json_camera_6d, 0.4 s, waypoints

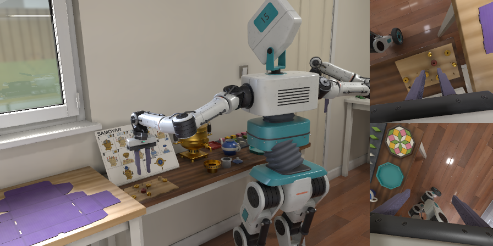R 718 -79 1907, 4 97 25, 80 13 -59, 128. L -194 227 1607, 5 97 26, -89 16 -42, 36. Base. Camera 730, -4 -97 -25
{"right": {"position": [0.718, -0.079, 1.907], "rotation": [0.605, -0.222, 0.764, 0.795, 0.126, -0.593], "gripper": 0.128}, "left": {"position": [-0.194, 0.227, 1.607], "rotation": [0.446, 0.211, -0.870, -0.894, 0.156, -0.421], "gripper": 0.036}, "base": [0.000, 0.000, 0.000]}

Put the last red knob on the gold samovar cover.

{"right": {"position": [0.717, -0.079, 1.907], "rotation": [0.605, -0.222, 0.764, 0.795, 0.125, -0.593], "gripper": 0.128}, "left": {"position": [-0.199, 0.262, 1.601], "rotation": [0.524, 0.198, -0.829, -0.851, 0.165, -0.499], "gripper": 0.036}, "base": [0.000, 0.000, 0.000]}
